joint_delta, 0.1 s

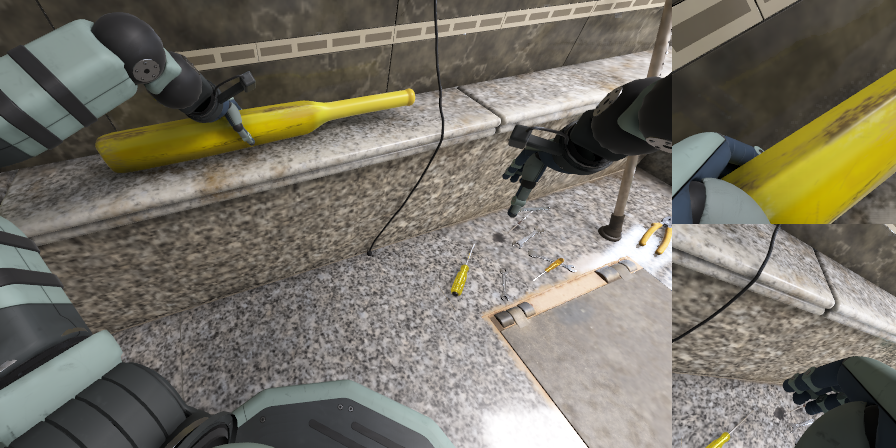R joints 146 15 44 89 40 -25 -10, 567 -80 436, -8 15 -99, 100 6 -7, 81, tips 13 -10 103, 18 89 104, 3 90 105, -11 90 102. L joints 154 61 43 98 67 3 -10, 541 412 433, 29 -28 -92, -72 -69 -2, 32, tips 12 -18 104, 16 -62 105, 3 -62 105, -11 -63 102. Torso joints 28. Head 24 48. Camera 124 33 759, 61 27 -75, 41 -91 0

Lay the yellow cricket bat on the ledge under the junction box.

L500500500502500501502499t500501500i500499500m500499500r500499500 E500501
